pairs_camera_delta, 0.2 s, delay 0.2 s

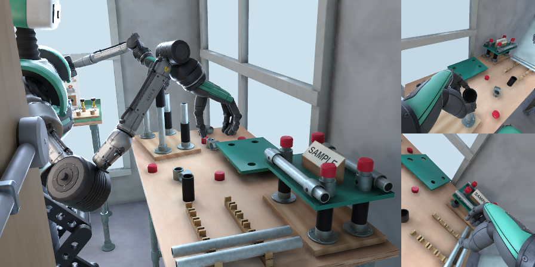R 34 -8 923, 3 95 32, 90 -17 41, 44, tips 15 18 125, 21 77 126, 3 76 126, -13 77 122, -28 79 109. L -155 -178 1450, 1 95 -31, -100 2 2, 19, tips 14 -22 124, 15 -67 125, 7 -45 63, -10 -42 56, -22 -42 51. Base. Camera 566, -3 -95 -32

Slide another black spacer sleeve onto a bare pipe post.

R: position x=+0 y=+0 z=+0 grip=+1 thumb thumb_x=+0 thumb_y=+0 thumb_z=+0 index index_x=+0 index_y=+1 index_z=+0 ring ring_x=+0 ring_y=+0 ring_z=+0 little little_x=+0 little_y=+0 little_z=+0 | L: position x=+0 y=+12 z=+3 rotation rx=+0.2 ry=-0.3 rz=+0.2 grip=-15 thumb thumb_x=+3 thumb_y=-31 thumb_z=-10 index index_x=+6 index_y=+30 index_z=-12 middle middle_x=+0 middle_y=+0 middle_z=+0 ring ring_x=+0 ring_y=+0 ring_z=+0 little little_x=+0 little_y=+0 little_z=+0 | base forward=+0 left=+0 turn_left=+0.0
